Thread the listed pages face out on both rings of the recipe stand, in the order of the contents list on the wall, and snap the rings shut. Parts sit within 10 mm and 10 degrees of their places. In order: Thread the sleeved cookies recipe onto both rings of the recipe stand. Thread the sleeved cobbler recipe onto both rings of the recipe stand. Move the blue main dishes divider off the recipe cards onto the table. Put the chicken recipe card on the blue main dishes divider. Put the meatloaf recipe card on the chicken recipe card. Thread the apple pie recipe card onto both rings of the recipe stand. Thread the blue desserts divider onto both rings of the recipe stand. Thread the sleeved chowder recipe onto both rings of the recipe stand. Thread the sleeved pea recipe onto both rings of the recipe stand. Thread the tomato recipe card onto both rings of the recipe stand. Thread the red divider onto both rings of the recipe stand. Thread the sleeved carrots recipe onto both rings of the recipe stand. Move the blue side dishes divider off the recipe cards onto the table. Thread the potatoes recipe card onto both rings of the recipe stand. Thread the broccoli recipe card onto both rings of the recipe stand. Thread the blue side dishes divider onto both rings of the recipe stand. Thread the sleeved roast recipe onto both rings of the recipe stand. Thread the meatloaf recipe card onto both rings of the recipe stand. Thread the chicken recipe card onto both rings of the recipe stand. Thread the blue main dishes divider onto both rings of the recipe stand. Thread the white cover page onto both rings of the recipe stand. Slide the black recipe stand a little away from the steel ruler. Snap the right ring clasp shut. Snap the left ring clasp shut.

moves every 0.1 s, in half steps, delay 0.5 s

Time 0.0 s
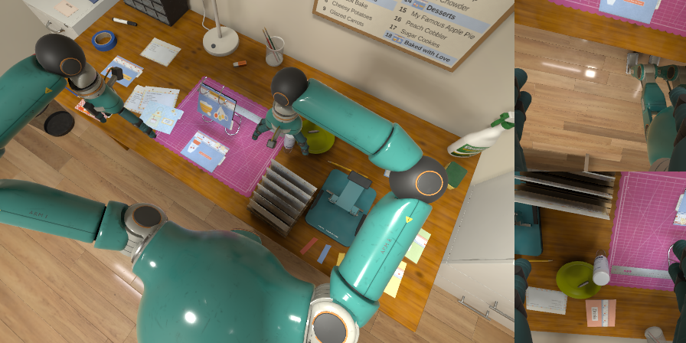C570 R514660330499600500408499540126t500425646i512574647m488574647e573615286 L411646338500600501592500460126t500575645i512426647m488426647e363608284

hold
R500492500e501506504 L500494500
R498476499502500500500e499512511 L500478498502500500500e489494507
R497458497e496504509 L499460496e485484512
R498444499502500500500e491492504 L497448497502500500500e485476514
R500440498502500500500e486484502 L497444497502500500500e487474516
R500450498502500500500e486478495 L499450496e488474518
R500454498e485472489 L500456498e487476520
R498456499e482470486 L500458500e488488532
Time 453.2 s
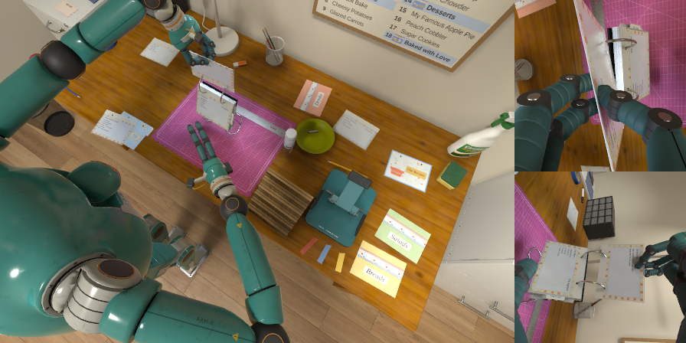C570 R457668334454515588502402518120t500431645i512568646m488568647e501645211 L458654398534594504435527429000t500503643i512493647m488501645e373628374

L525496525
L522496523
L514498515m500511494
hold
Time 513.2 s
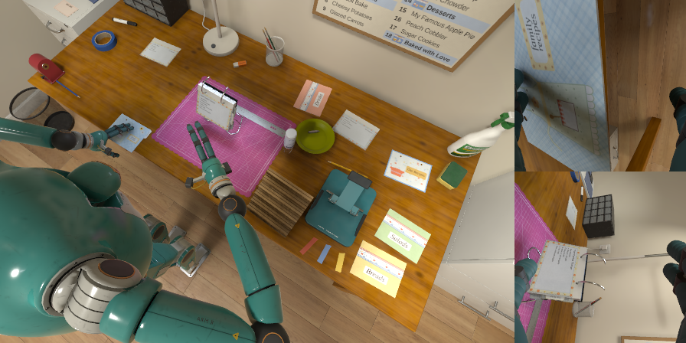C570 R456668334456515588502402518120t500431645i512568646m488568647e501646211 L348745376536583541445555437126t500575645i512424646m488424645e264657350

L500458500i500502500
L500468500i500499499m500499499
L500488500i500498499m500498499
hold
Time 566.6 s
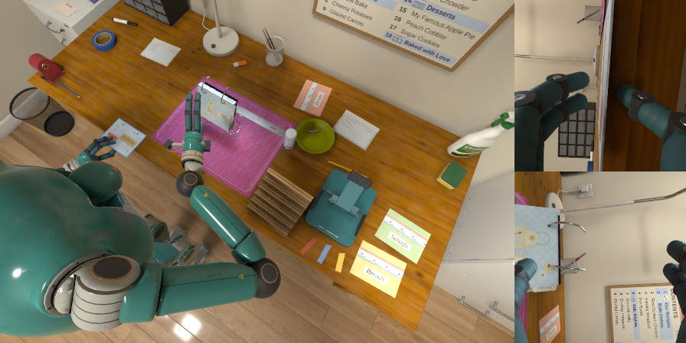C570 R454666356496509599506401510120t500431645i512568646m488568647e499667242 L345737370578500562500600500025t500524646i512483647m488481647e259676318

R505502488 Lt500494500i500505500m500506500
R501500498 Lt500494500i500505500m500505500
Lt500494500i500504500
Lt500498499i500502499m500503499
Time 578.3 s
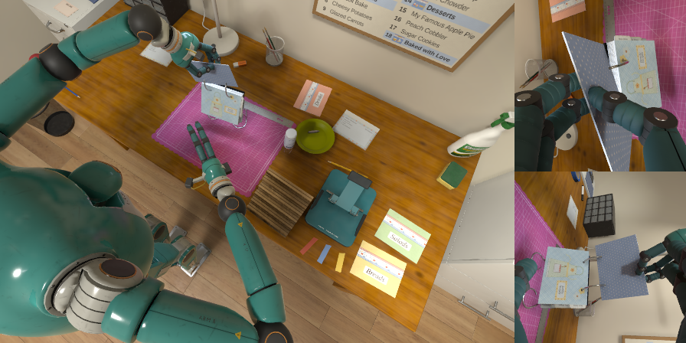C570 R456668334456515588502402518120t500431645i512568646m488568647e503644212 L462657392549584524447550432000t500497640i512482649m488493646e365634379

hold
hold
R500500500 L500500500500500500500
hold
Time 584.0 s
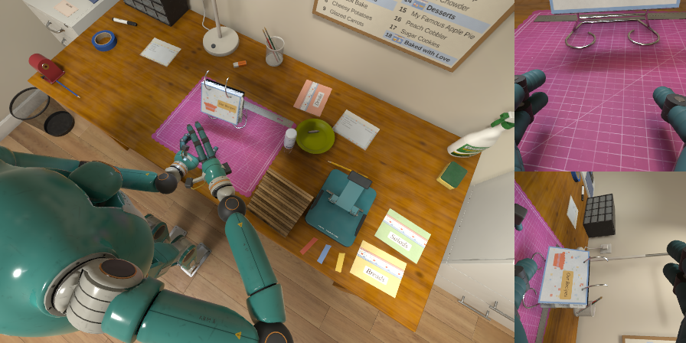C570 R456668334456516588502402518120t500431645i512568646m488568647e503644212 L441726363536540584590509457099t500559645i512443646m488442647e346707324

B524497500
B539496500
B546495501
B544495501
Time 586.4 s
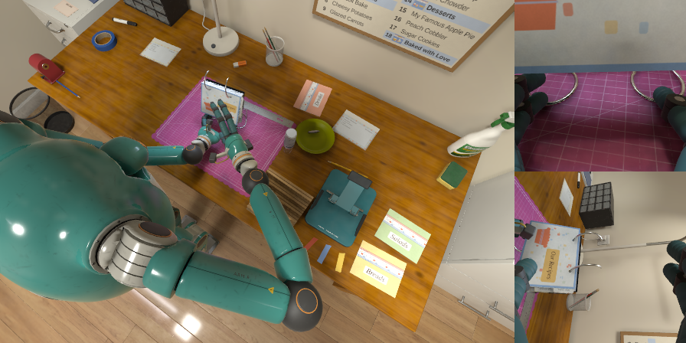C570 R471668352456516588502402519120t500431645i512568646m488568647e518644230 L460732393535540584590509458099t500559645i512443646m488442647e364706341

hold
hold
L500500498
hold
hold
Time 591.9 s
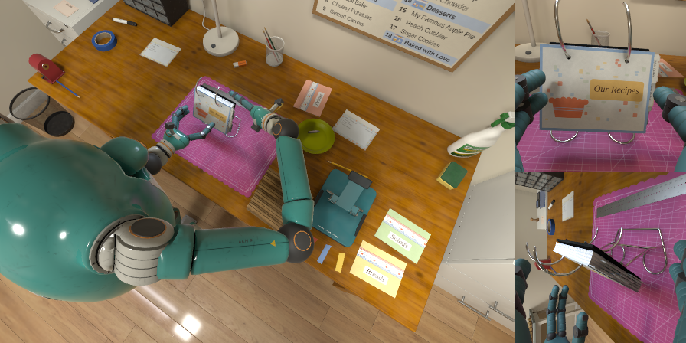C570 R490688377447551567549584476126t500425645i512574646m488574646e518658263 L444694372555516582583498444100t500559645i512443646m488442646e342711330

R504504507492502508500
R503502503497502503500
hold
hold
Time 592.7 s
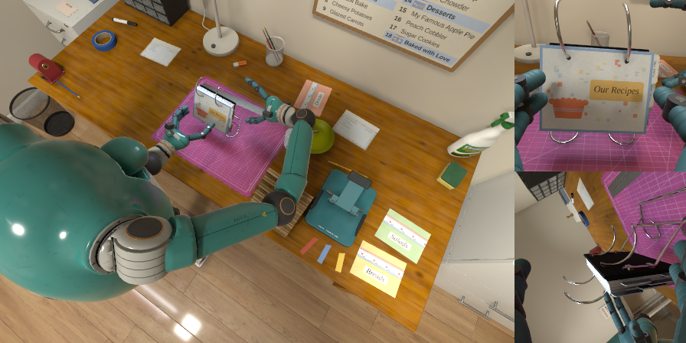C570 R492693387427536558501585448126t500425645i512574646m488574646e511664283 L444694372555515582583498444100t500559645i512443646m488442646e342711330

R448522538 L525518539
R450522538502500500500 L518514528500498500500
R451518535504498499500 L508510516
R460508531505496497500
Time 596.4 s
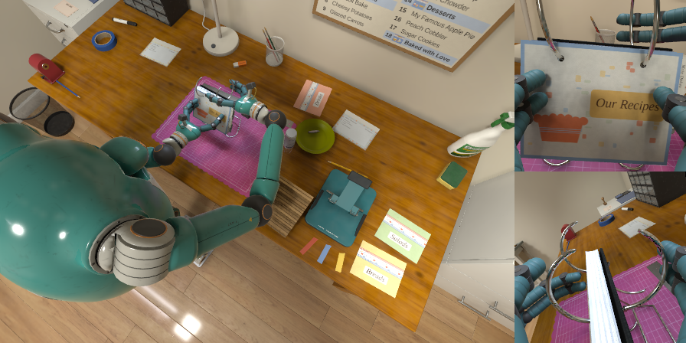C570 R468686394422510562560539570105t500440646i512558647m488567646e496683285 L451700384552516584585498447100t500559645i512443646m488442646e348710335

R497504505517504485500t500504500
R499504502512502491500
Rt500502500
hold
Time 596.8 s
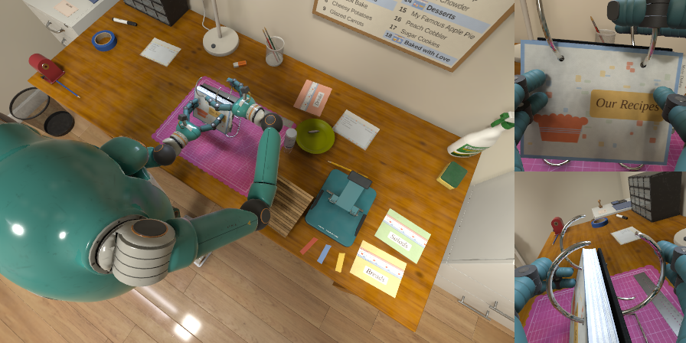C570 R466686393424509564565516575099t500447645i512557647m488569646e494686283 L451700384552516584585498447100t500559645i512443646m488442646e348710335

Rt500502500
Rt500494500m500499500
Rt500498501i500493501m500492502
Rt500494500i500497500m500496500
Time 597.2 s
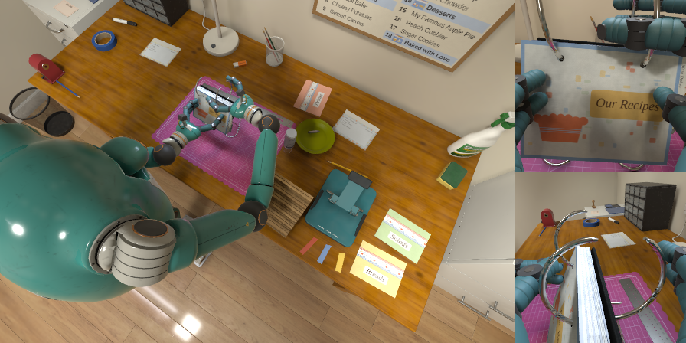C570 R465687394426509567567499574094t500453646i512558647m488569646e493688282 L451700384552515584585498447100t500559645i512443646m488442646e348710335

Rt500504500i500490500m500489500
Ri500490499m500490499
Ri500489500m500489500
Rt500503500i500501500m500488500
Rt500503500i500503500m500488500
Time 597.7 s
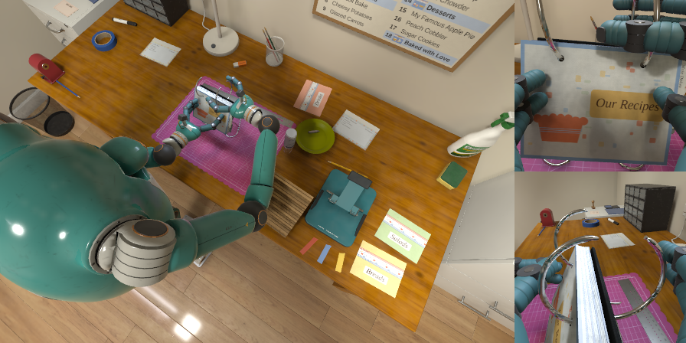C570 R465688394426508567567498574094t500450646i512557647m488567647e492688282 L451700384552516584585498447100t500559645i512443646m488442646e348710335

Rt500504500m500488500
Rt500501500m500488500
R500500502t500505500i500490500m500494500
Rt500518498i500480499m500487499
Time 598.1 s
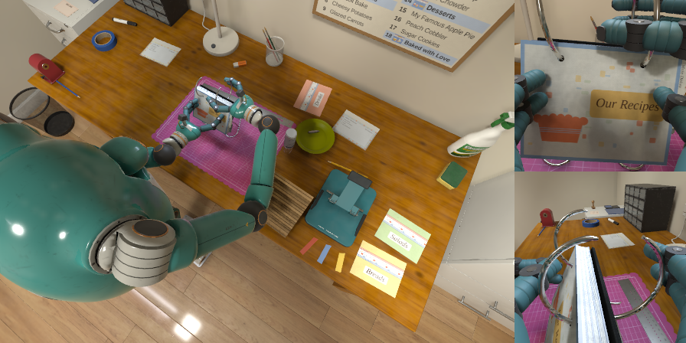C570 R465687394426508567567498574080t500454646i512546646m488555647e492688282 L451700384552516584585498447100t500559645i512443646m488442646e348710335

Rt500528494i500474497m500482497
hold
R500500500t500527490i500474493m500474493
Rt500518494i500480495m500476494
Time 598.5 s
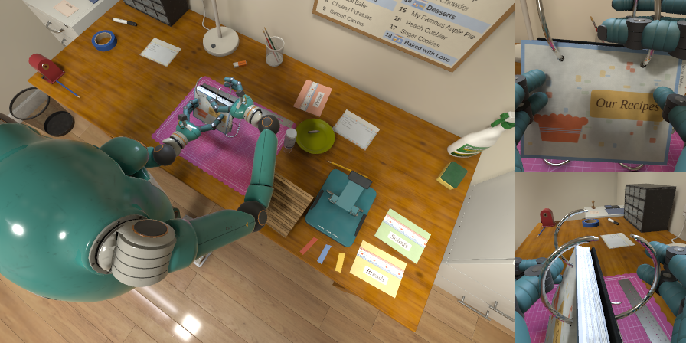C570 R465688394426508567567498574072t500456646i512549647m488541647e492688282 L451700384552516584585498447100t500559645i512443646m488442646e348710335

Rt500508499i500488498m500484497
Rt500501502i500497501m500491499 Lt500504500i500496500m500496500
Rt500501500i500499500m500497499 Lt500512500i500487500m500488500
Rt500501498i500501499m500500499 Lt500514501i500486501m500486501
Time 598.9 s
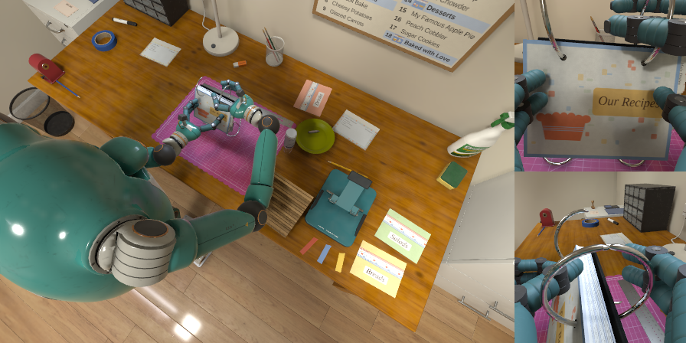C570 R465688395426509567567498574030t500479642i512525644m488527645e492688283 L451700384552516584585498447100t500559645i512443646m488442646e348710335

Rt500501498i500502498m500501499 Li500489500m500488500
Rt500499499i500502499m500502499 Lt500505500i500495500
Rt500497500i500503500m500503500
Rt500481505i500517503m500514502
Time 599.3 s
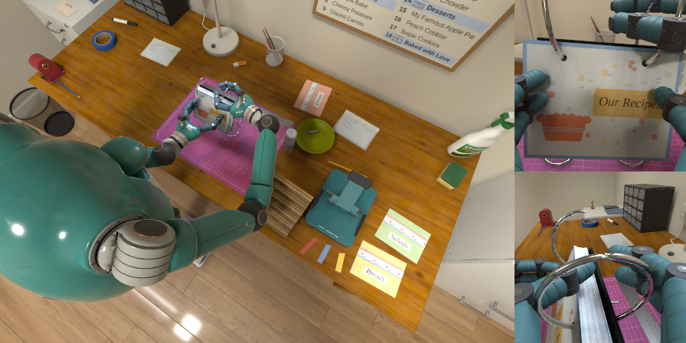C570 R465687395427508567568498574015t500486640i512515643m488522644e492688283 L451700384552516584585498447101t500560645i512442647m488441646e348710335

Rt500466506i500531504m500526503
Rt500462504i500543501m500534501
Rt500474501i500527500m500523500
Rt500486501i500512500m500510500
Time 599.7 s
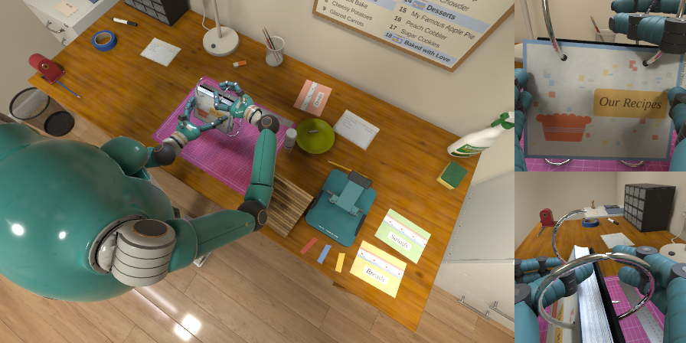C570 R465687395426509567567498574019t500485639i512518642m488525644e492688283 L451700384552516584585498447126t500574646i512427647m488426647e348710335

Rt500495501i500500501m500501500
hold
hold
hold
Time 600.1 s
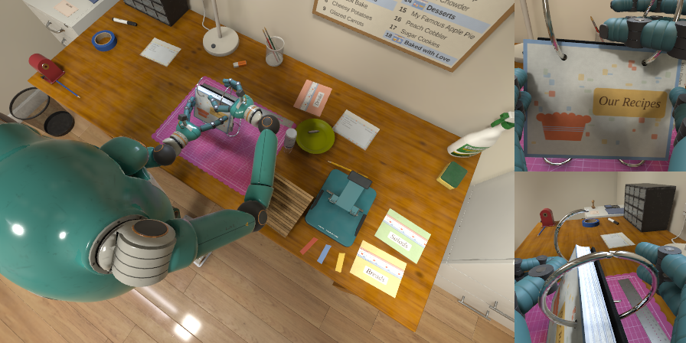C570 R465688394426509567567498574076t500455645i512547647m488548647e492688283 L451700384552516584585498447126t500575646i512426647m488426647e348710335

hold
hold
hold
L500498498
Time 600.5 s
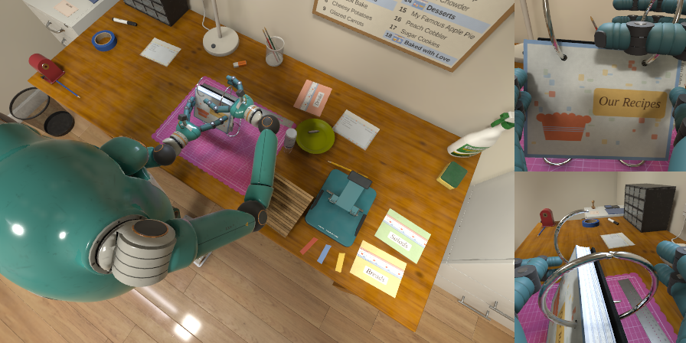C570 R465688395426508567567498574100t500441646i512558647m488558647e492688283 L451700384552515584585498447126t500575646i512426647m488426647e348710336

R501500498 L492494486
R505500497 L481486474500502500500
R507500494 L457472470501514504500e446502506
R505500495 L435462480503526505500e409494530
R503500495 L427456515505538511500e384478569
R503498497 L432454550504548517500e376452602
R505500497 L440452565504550522500e383424629
R505500497 L450454562502544522500e398392642
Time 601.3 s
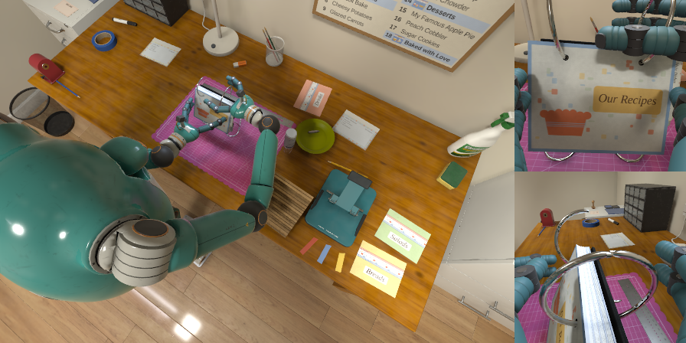C570 R466688394426508567567498574100t500441646i512558647m488558646e493688282 L449699381553515583585498447126t500575646i512426647m488426647e347711334

R505504497 L456460561498538523500e411368636
R505498497 L466466562481530521500e433358618
R505500497 L481478561462522520500e459360599
R505500495 L493484560450516515500e480364584
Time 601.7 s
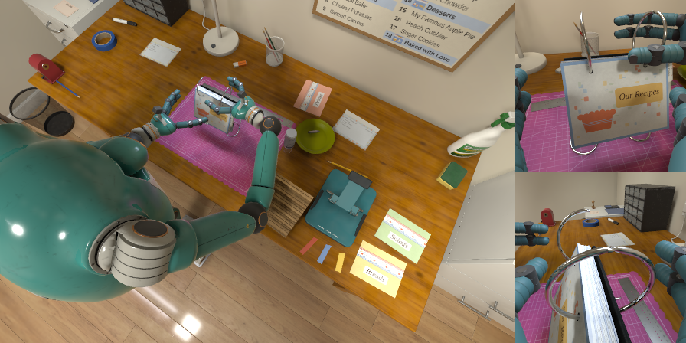C570 R466687393426508567567498574100t500441646i512558647m488558646e493688281 L436690384571519567567507426126t500575646i512426647m488426647e324706348

R505502495 L505496552437504510500e505404561
R507498494 L517506541423492505500
R510496491 L522516527419488500500
R519500485 L521526519418490496500
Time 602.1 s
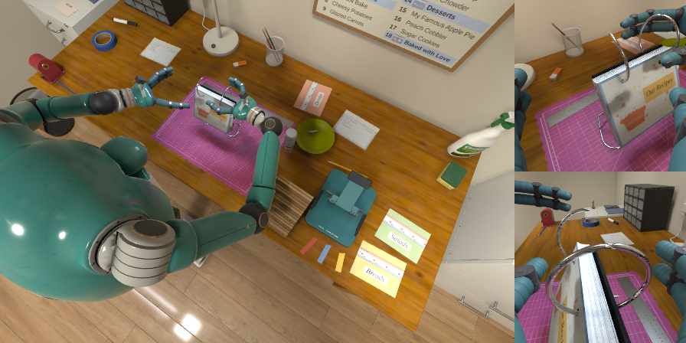C570 R467687392426508567567498574100t500441646i512558647m488558646e493688281 L427681396583534544542512410126t500575646i512426647m488426647e306680376

R534496471 L519528516419496492500
R546494453500504498500 L517528516421500489500
R543496435493518498500 L519528518422502487500
R533496427486532495500e531494379 L523530517422504487500
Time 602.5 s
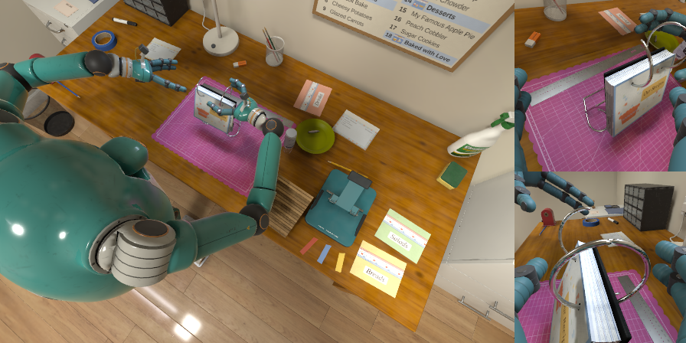C570 R469687391426508567567498574100t500441646i512558647m488558646e494688280 L428680407582554520539474412126t500575646i512426647m488426647e306659389

R513494439472536489500e550460390 L525528518425504490500
R497492455459532484500e573414423 L528526522431504495500
R489492472456530482500e578392459 L528524522440502499500
R488494478461528483500e555412490 L525522518449500503500
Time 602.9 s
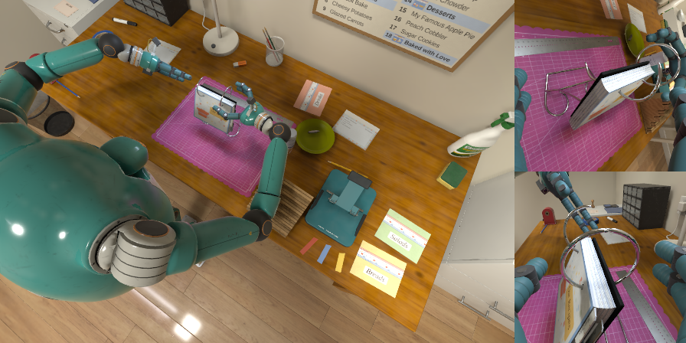C570 R475686385427509568568498573100t500441646i512558647m488558646e496687274 L432686411584554491540428443126t500575646i512426647m488426647e313663391

R487496481463528485500e524458512 L520518515458498507500
R480498487469536483500e503496528 L515512511470498506500
R473502490475542482500e485528545 L512510507481498505500
R467508492487548483500e467556550 L507506504488498503500
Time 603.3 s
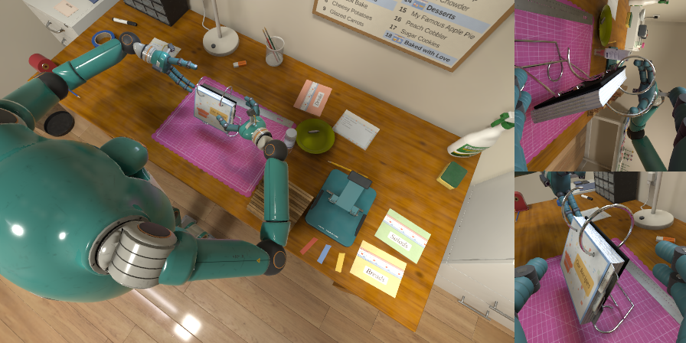C570 R479686372447529580584504554100t500441646i512558647m488558646e507679252 L437691414586534463533406490126t500575646i512426647m488426647e327672390

R461510493504552483500e446578547
R455514493517552485500e425594536
R455512495528548489500e409596517
R456516497535542491500e398594497
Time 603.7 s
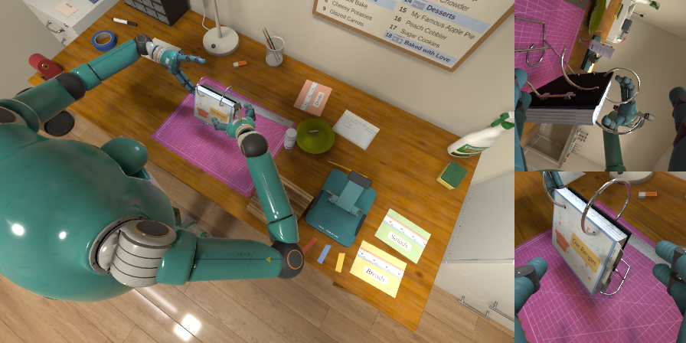C570 R476686368471556577594505532100t500441646i512558647m488558646e514668253 L442694417586523454535409520126t500575646i512426647m488426647e339674391

R455518503540538494500e391588485
R453520508544536493500e382580483
R444520516542536493500e374566493
R441520521538536494500e374550510
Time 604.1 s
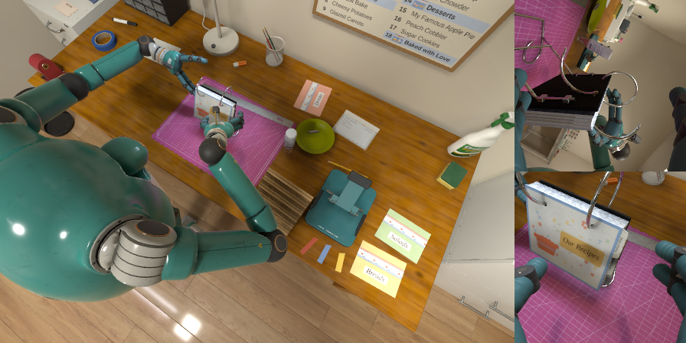C570 R469688367506558581600493497100t500441646i512558647m488558646e503683262 L443695417586522453536410525126t500575646i512426647m488426647e341674391

R450512523526530495500e397530524
R463510518512522497500e427516529
R482502511503512497500
hold
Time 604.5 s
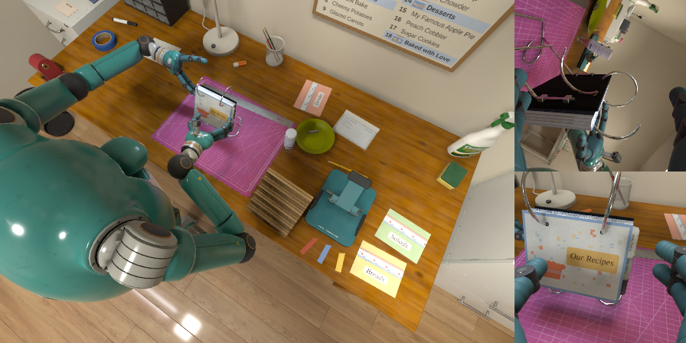C570 R459692367534534588594493467100t500441646i512558647m488558646e480702261 L443695417586522453536410524126t500575646i512426647m488426647e341674391

R502500500500500500500
hold
R502502501 L502502500
R508508514 L513504495
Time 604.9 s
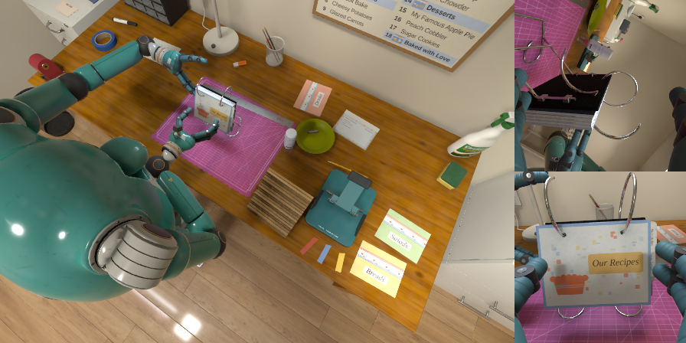C570 R449695372553516583584498446100t500441646i512558647m488558646e458709265 L443695417586522453536410525126t500575646i512426647m488426647e341674391

R513514528500498500500 L528508487
R518518539500496500500 L544512478
R521522542500496500500e522492521 L555514473500498500500
R520520538500496500500 L559514472
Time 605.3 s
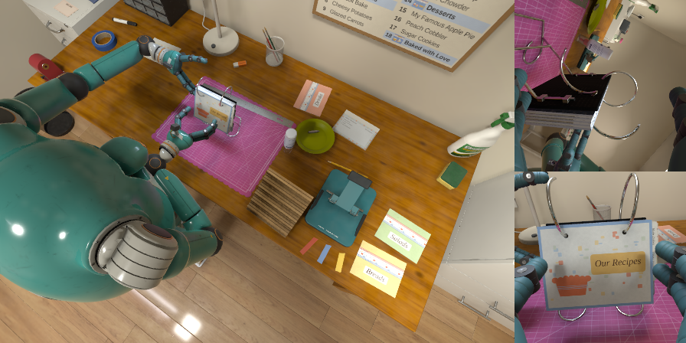C570 R448695372555515582583498445100t500441646i512558647m488558646e457709266 L443695417586522453536410524126t500575646i512426647m488426647e341674391

R516516531 L555514473500498500500
R508508516500498500500 L548506479503498497500
L536496489509500494500
R500500500 L520482499517502487500
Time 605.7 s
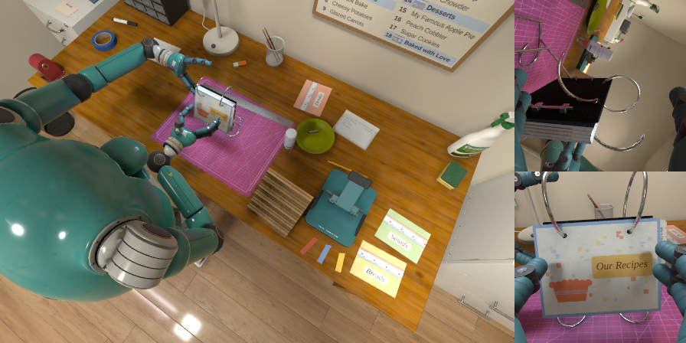C570 R451698377554515583584498446100t500441646i512558647m488558646e458709268 L448697415586522453536410525126t500575646i512426647m488426647e345675390

L508474506525506483500
L501474506532508479500
L499478502535508476500
L495480497537508474500
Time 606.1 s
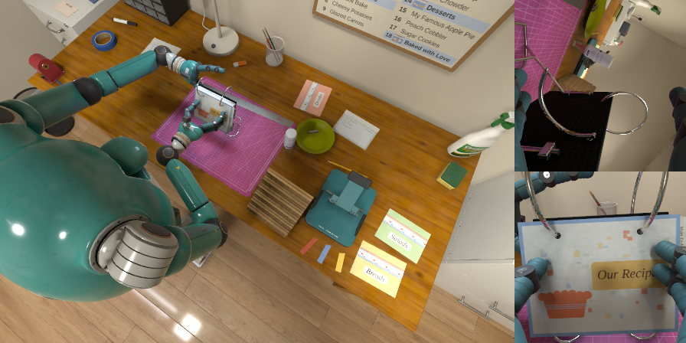C570 R454701384552515584585498447100t500441646i512558647m488558646e461707272 L460699409586522455535410524126t500575646i512426647m488426647e352677388

L495480495537508474500m500502501
L494482493537506476500
L492484492539506475500
L490486492537506476500
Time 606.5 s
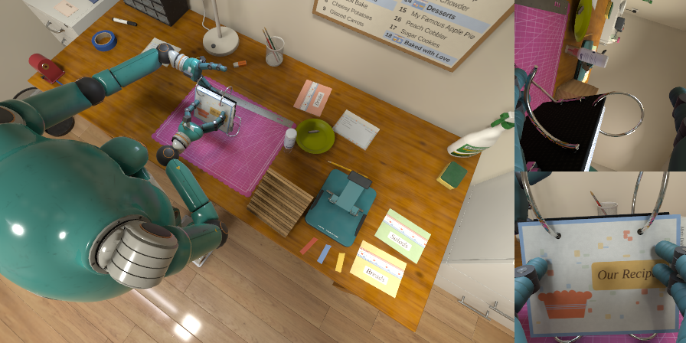C570 R454701384552515584585498448100t500441646i512558647m488558646e461707272 L463695410587519455525403507126t500575646i512426647m488425646e355677388

L491488490537506476500m500503501
L491488490537506476500
L489490488537506476500
L487490489537506476500
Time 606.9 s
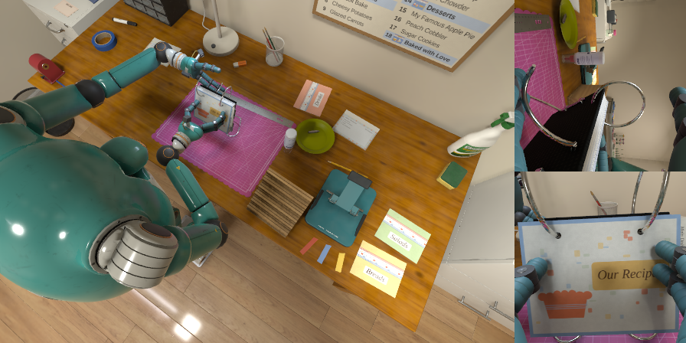C570 R454701384552515584585498448100t500441646i512558647m488558646e461707272 L462691409588515455506402479126t500575646i512426647m488425646e353678387

L487494489537504476500m500501500
L487494489537504476500
L487496489535504476500e485510491
L489496490528504482500m500499500
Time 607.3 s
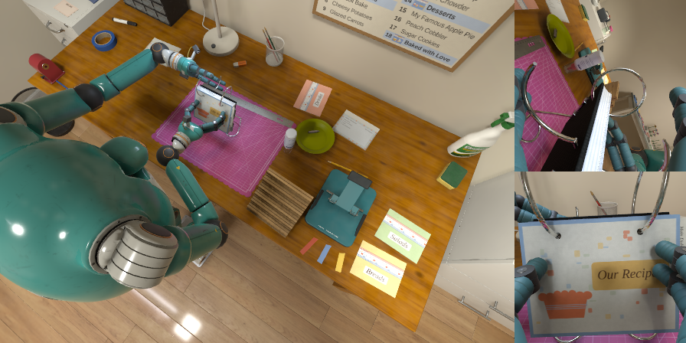C570 R454701384552515584585498448100t500441646i512558647m488558646e461707272 L459688407588512455488413452126t500575646i512426647m488426647e351681385

L492498494520502489500
L497498497511500493500
L500500498
hold
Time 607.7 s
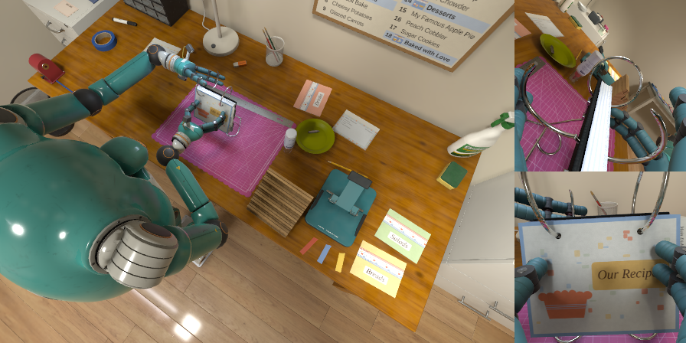C570 R454701384552515584585498448100t500441646i512558647m488558646e461707272 L457686405589509455472433431126t500575646i512426647m488427647e348685383

hold
L500500498503500497500t500492500i500509500m500508500
L499500496511500493500t500488500i500512500m500512500
L498502492518500491500t500489500i500508500m500505500
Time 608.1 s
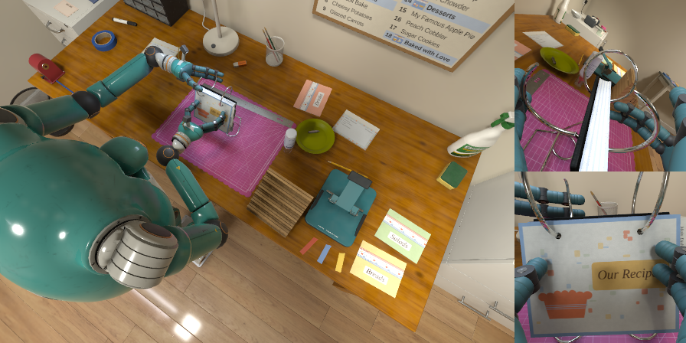C570 R454701384552515584585498448100t500441646i512558647m488558646e461707272 L455685403589507455464448422126t500575646i512426647m488426647e346686382

L498502490524500488500t500491499i500494499m500494499
L498502490527498485500t500493500m500492500
L498502492529498484500t500494500
L502502491529498484500t500495500i500498500
L506504492528496487500t500495499
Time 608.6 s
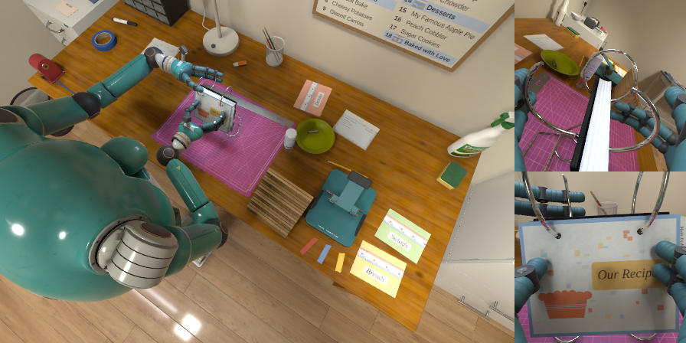C570 R454701384552515584585498448100t500441646i512558647m488558646e461707272 L455685403589506455463452420117t500568646i512434647m488433647e346686381

L511504493528496487500t500496500
L513504495526496489500
L511504495520496491500
L507502496513496495500t500499500
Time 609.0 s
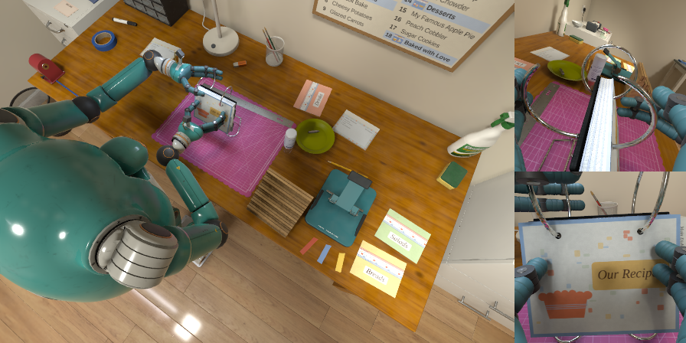C570 R454701384552515584585498448100t500441646i512558647m488558646e461707272 L454686401590506457460473413113t500558646i512428646m488427647e345689378

L504502499
L502500500502500500500t500506501i500503501m500502501
Lt500498501i500511503m500511503
Lt500483501i500521505m500520505
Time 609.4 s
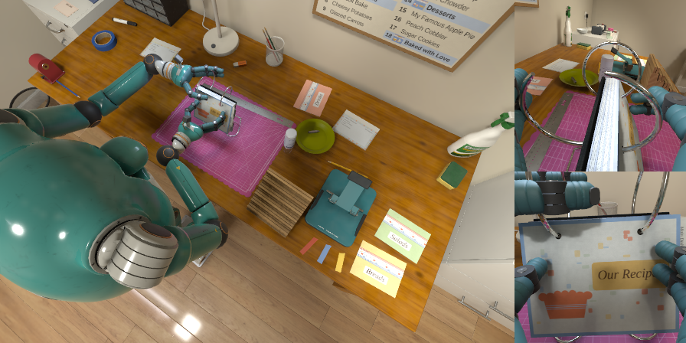C570 R454701384552515584585498448100t500441646i512558647m488558646e461707272 L456687400592506461461495408108t500553646i512427646m488427647e345692375

Lt500471498i500527504m500527505
Li500521503m500521503
Lt500486497i500515500m500515500
Lt500492498i500509499m500510499
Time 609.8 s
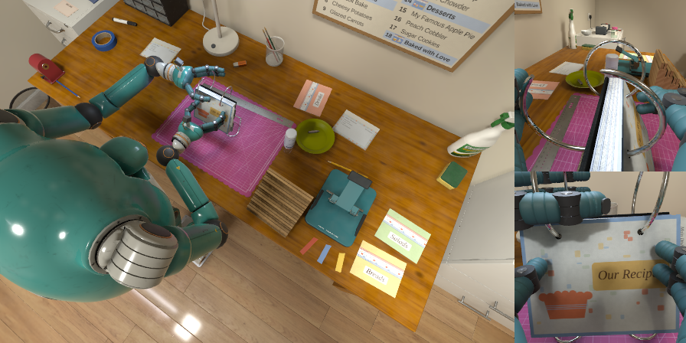C570 R454701384552515584585498448100t500441646i512558647m488558646e461707272 L457687399593505462462502407109t500553646i512428646m488427647e346692374

Lt500494498i500508498m500508498
Lt500482493i500520492m500520492
Lt500475489i500526490m500526490
Lt500509503i500505498m500507497
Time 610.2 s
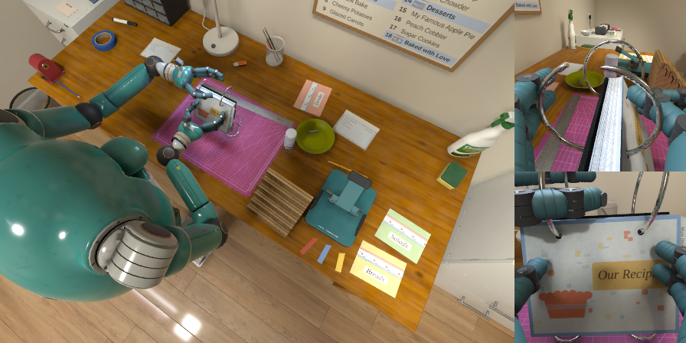C570 R454701384552515584585498448100t500441646i512558647m488558646e461707272 L457687399592505462462502407061t500531646i512453651m488452652e346692374

Lt500520508m500500501
Lt500524508i500492503
Lm500500501
L500500500t500501500i500499500
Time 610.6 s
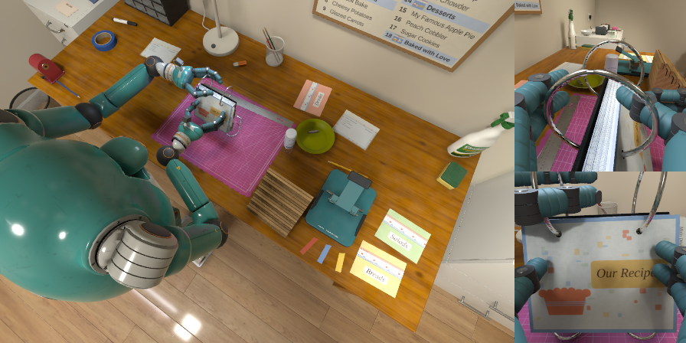C570 R454701384552515584585498448100t500441646i512558647m488558646e461707272 L457687399593505462462502407036t500520642i512468649m488466649e346692374

Lt500502499i500494500m500494501
Lt500509499i500486500m500483500
Lt500519499i500478500m500472499
Lt500524500i500474500m500473499
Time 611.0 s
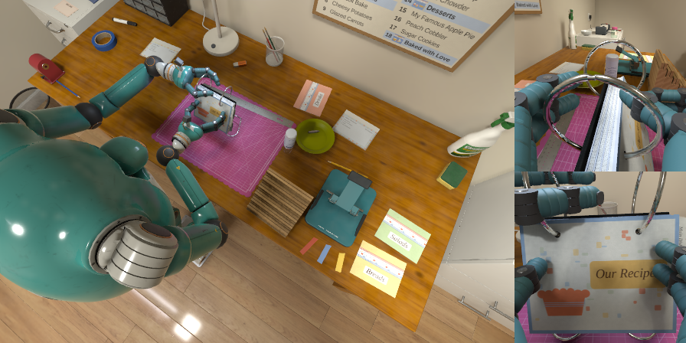C570 R454701384552515584585498448100t500441646i512558647m488558646e461707272 L457687400592505462462502407039t500530646i512474646m488473646e346692375

Lt500520499i500480499
Li500488499
hold
hold
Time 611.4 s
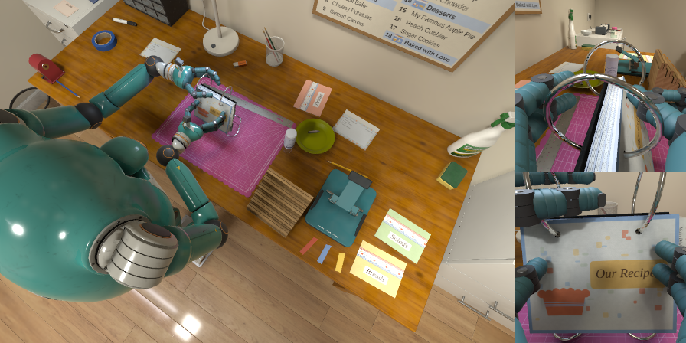C570 R454701384552515584585498448100t500441646i512558647m488558646e461707272 L457687400592505462462502407052t500536646i512467647m488466647e346692375

hold
hold
hold
hold
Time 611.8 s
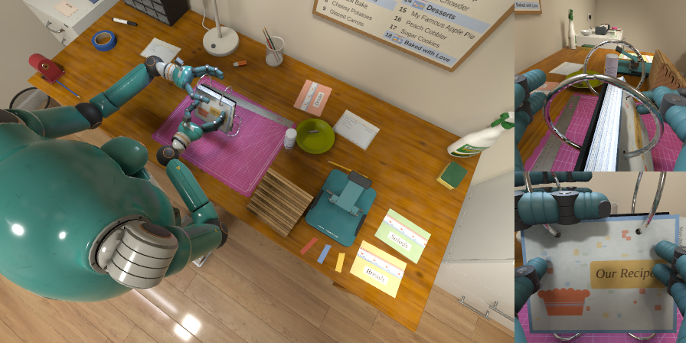C570 R454701384552515584585498448100t500441646i512558647m488558646e461707272 L457687400592505462462502407102t500560645i512442647m488440647e346692375

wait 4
L498500500
L493500504
R500500498 L487500505
R500496494500498500500 L483498506
R501494487500496500500 L483498506
R501490481500496500500 L481498507
